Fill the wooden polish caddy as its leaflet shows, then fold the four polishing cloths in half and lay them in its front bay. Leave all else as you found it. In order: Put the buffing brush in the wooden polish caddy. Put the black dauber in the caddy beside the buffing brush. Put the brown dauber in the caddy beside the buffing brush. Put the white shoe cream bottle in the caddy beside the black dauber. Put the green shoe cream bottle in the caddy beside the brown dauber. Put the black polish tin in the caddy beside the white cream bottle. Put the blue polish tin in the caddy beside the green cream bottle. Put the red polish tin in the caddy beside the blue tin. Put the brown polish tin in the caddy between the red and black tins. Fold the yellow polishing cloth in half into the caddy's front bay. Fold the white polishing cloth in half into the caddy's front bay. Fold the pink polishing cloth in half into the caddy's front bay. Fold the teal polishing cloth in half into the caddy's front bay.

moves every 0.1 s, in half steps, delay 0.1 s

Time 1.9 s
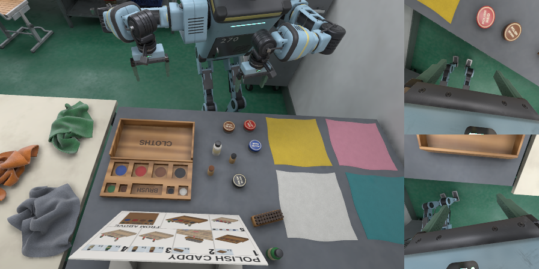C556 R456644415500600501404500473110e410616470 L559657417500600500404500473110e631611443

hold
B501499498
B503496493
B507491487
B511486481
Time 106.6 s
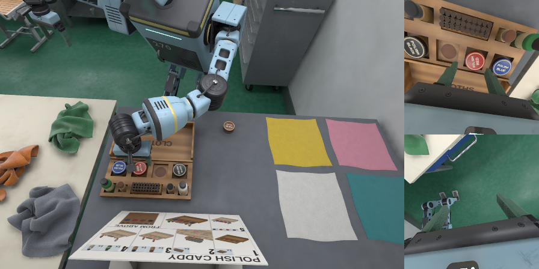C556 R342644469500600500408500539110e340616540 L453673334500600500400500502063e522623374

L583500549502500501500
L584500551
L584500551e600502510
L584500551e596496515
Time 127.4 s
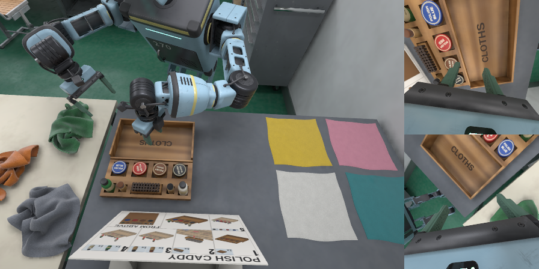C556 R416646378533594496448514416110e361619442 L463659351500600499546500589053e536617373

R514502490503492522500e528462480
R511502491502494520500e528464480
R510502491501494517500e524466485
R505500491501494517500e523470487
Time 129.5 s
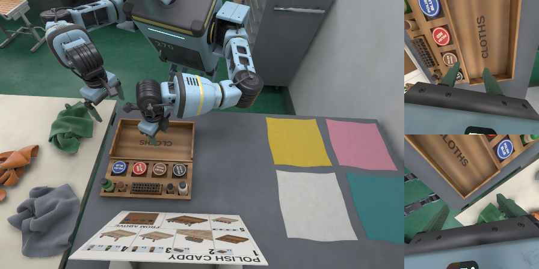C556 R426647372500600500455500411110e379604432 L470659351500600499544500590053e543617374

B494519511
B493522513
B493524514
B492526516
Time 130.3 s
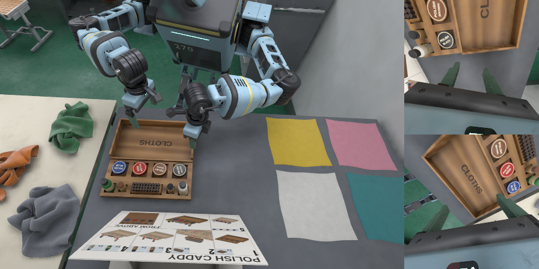C556 R462646367500600500464500407110e409604422 L507659349500600499536500593053e578617379

B489536522
B488536522
B488537522
B488538523
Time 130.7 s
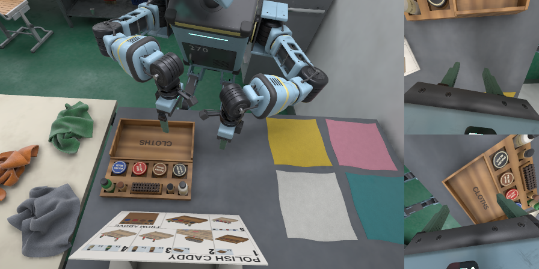C556 R488646364500600500470500405110e431604416 L534659350500600499529500596053e602617384

B488539523
B488539524
B487539524
B487539523
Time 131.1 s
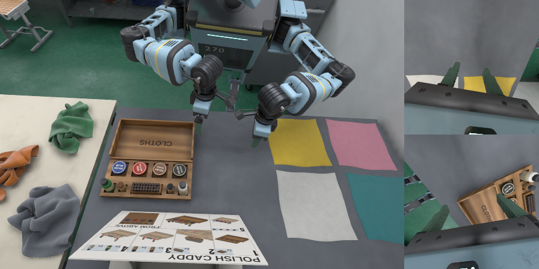C556 R515647363500600500477500403110e455604411 L563659352500600500522500597053e628617392

B488538522
B488538523
B489536522
B489535521
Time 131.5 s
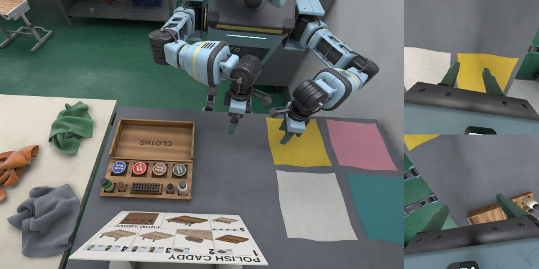C556 R542647365500600500484500401110e479604408 L590659357500600500516500599053e652617401

B489534520
B490532520
B491530519
B491528517
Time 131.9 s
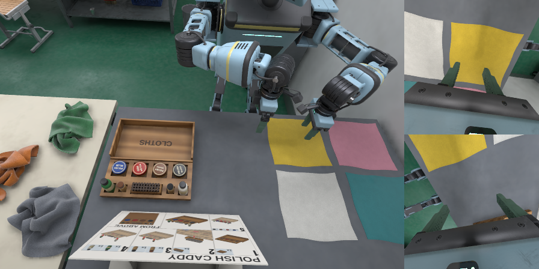C556 R565646368500600500490500401110e499604407 L613659363500600499510500600053e673617410

B492526515
B493524514
B493521513
B494519511
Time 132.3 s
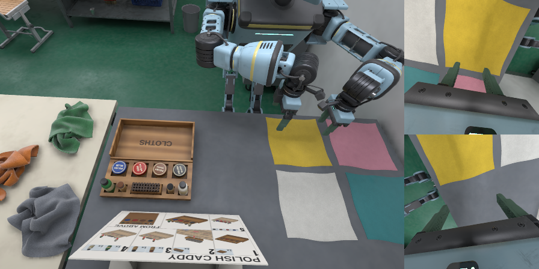C556 R581646370500600500494500400110e514604407 L630659368500600500505500600053e688617418

B495516509
B496513508
B497510506
B498507504
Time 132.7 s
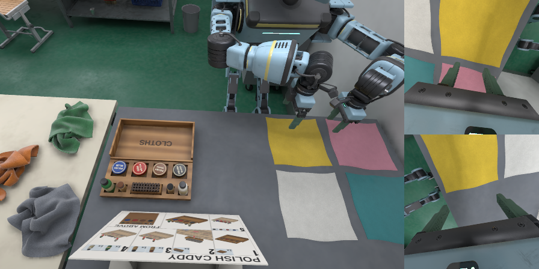C556 R591646373500600500497500400110e522604407 L640659371500600500503500600053e696617422

B499504503
hold
hold
hold
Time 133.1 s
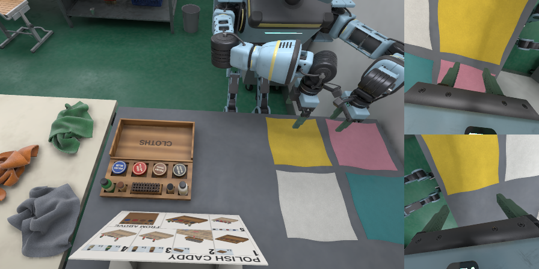C556 R592646373500600500497500400110e524604407 L641659371500600500502500600053e697617423

hold
hold
R500510500500500500496 L500506500
R500522500500500500483 L500514500
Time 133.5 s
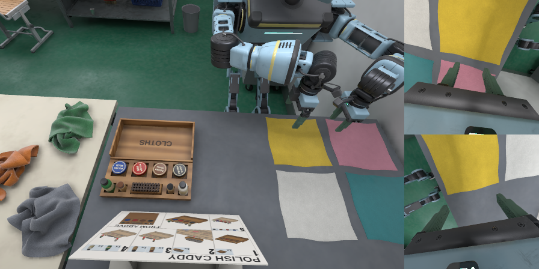C556 R592647373500600500497500400106e524605407 L641659371500600499502500600053e697617423

R500544500 L500528500
R497560501500500500485 L499540502500500500497
R497574501 L499548502
R499576502500500500484 L499550502
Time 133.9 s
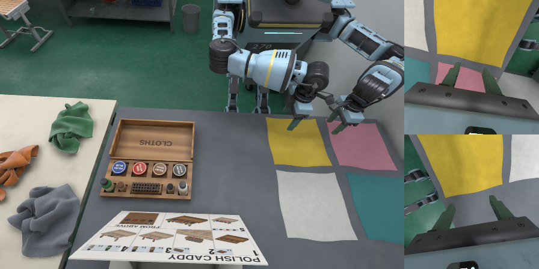C556 R592659373500600500497500400078e522612406 L641667372501600500502500600050e698621424

R499580502e496536499 L499552502
R500578500498500499487e494532500 L500550500500502500500
R498574499 L498548499
R497566501 L499546502
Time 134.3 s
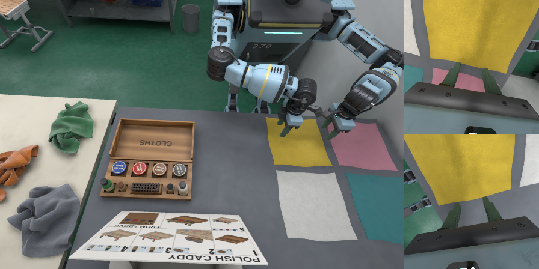C556 R592677373500600500497500400051e521620406 L641678372501600500503500600050e698627424

R500550500 L500538500
R500540500 L500534500
R500534500 L500532500e499508502
R500530500 L500530500
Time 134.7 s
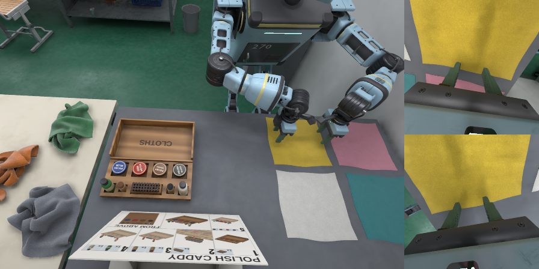C556 R592686373500600500497500400051e522625406 L641686372500600500503500600050e697630424

R500522500 L500522500
R499514502 L499514502
hold
R500502500 L500502500
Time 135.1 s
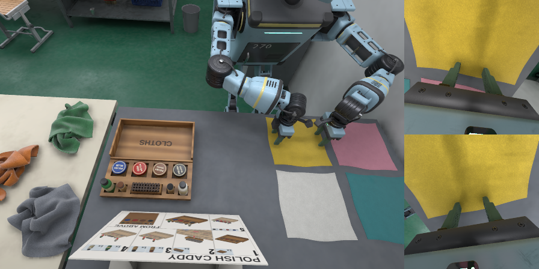C556 R592690374500600500497500400051e522627407 L641690372500600500503500600050e697632425

hold
L500500500
hold
R500502500 L500502500
R500504500 L500504500
R500508500 L500508500
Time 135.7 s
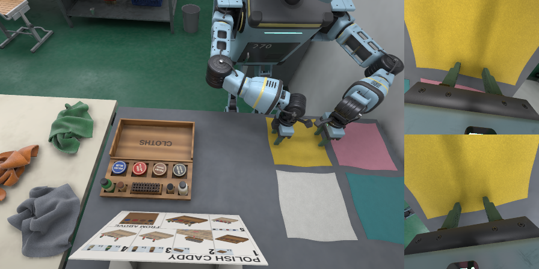C556 R592690373500600500497500400051e522627407 L641690372500600500503500600050e697632425

R500508500 L500508500
R500508500 L500506500
R500506500 L500506500
R500508500500500500497 L500508500
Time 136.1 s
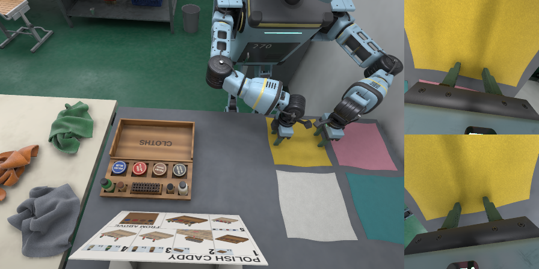C556 R592691373500600500497500400051e522628407 L641691372500600500503500600050e697632425

R500508500500500500496
hold
R499508496500502500503
hold
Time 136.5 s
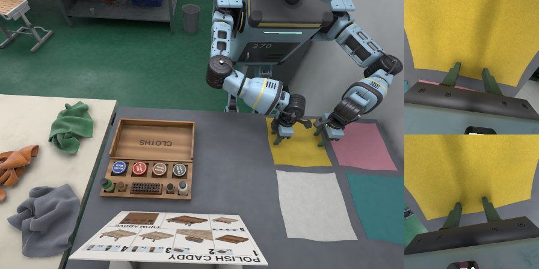C556 R592691374500600501497501400049e522628407 L641691372501600500503500600050e697632425

hold
hold
hold
R500508500498500499493 L500508500499500502493
hold
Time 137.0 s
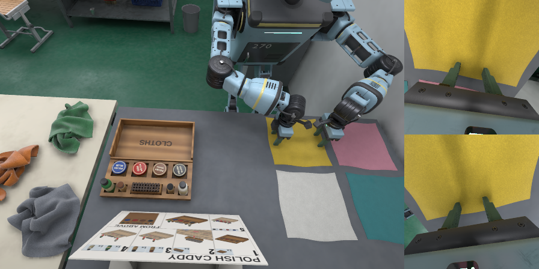C556 R592691374500600500497500400049e522628407 L641691372500600500503500600044e697633425

hold
R499506496 L499508496500500500500
R499508496499500502495 L499508497500500500495
L501506498
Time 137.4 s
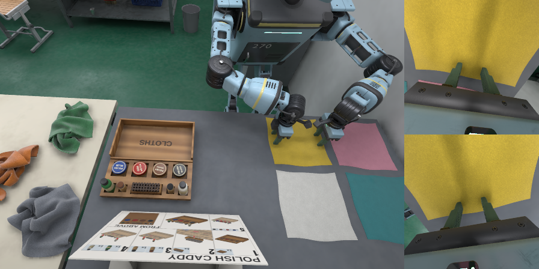C556 R592691374500600501497501400039e522628407 L641691372500600500503500600039e697633425

R499506496498500499500
L501508498
R499508496498500499494 L501508498500500500494
hold
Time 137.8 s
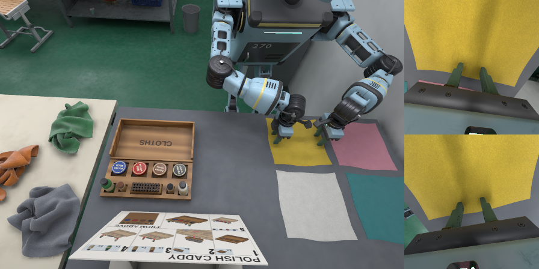C556 R592691374500600500497500400034e522628407 L641691372500600500503500600034e697633425

hold
hold
R499508496498500499495 L501508498500500500495
hold
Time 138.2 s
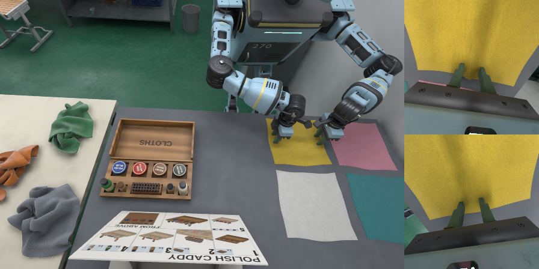C556 R592691374500600500497500400029e522628407 L641691372500600500503500600029e697633425

hold
hold
R499508496500500500494 L501508498500500500494
hold
hold
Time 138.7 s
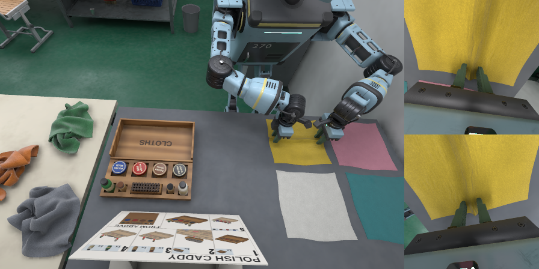C556 R592691374500600501497501400024e522628407 L641691372500600500503500600024e697633425

hold
R499508496497500501495 L501508498500500500495
hold
hold
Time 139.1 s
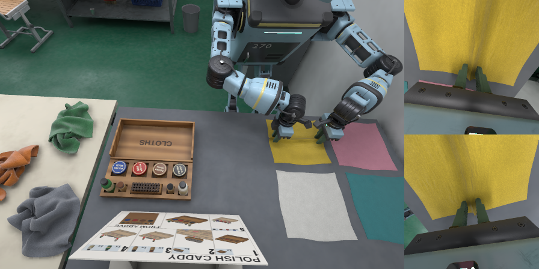C556 R592691374500600500497500400019e522628407 L641691372500600500503500600020e697633425

hold
R499508497500502500493 L501508498500500500494
hold
L502510501
hold
